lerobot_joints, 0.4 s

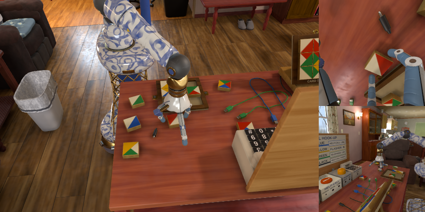R joints 0 60 42 73 -41 63 -140, 588 221 803, -1 -1 -100, -99 -11 1, 126, tips 0 -112 126, 44 25 147, -44 25 147. Torso joints 477. Base. Camera 1139 129 1426, -72 4 -69, 10 99 -4
{"j1.pos": 0.1, "j2.pos": 60.0, "j3.pos": 41.9, "j4.pos": 72.9, "j5.pos": -40.9, "j6.pos": 62.6, "j7.pos": -140.2, "grip.pos": 89, "thumb_x.pos": 0.0, "thumb_y.pos": -111.7, "thumb_z.pos": 126.5, "index_x.pos": 44.2, "index_y.pos": 24.8, "index_z.pos": 147.3, "middle_x.pos": -44.0, "middle_y.pos": 25.3, "middle_z.pos": 146.6, "t1.pos": 476.9, "forward.pos": 0.0, "left.pos": 0.0, "turn_left.pos": 0.0}

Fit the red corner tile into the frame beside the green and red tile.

{"j1.pos": 0.1, "j2.pos": 60.0, "j3.pos": 41.9, "j4.pos": 72.9, "j5.pos": -41.0, "j6.pos": 62.5, "j7.pos": -140.1, "grip.pos": 80, "thumb_x.pos": 0.0, "thumb_y.pos": -111.2, "thumb_z.pos": 126.5, "index_x.pos": 35.7, "index_y.pos": 20.8, "index_z.pos": 146.8, "middle_x.pos": -36.0, "middle_y.pos": 20.8, "middle_z.pos": 147.1, "t1.pos": 476.9, "forward.pos": 0.0, "left.pos": 0.0, "turn_left.pos": 0.0}
